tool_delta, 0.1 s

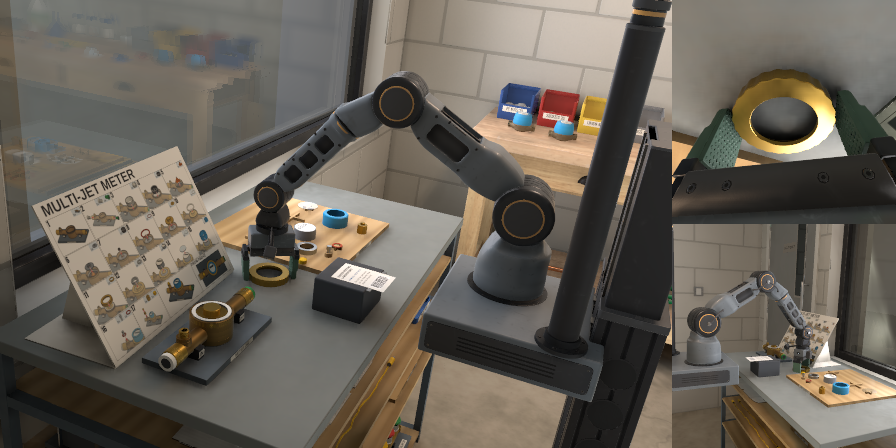R -83 679 1318, 0 100 0, -97 0 -24, 93. Base. Camera 694, 4 38 92, 100 -10 0

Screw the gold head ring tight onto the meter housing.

R500500500500500500484 B500500500
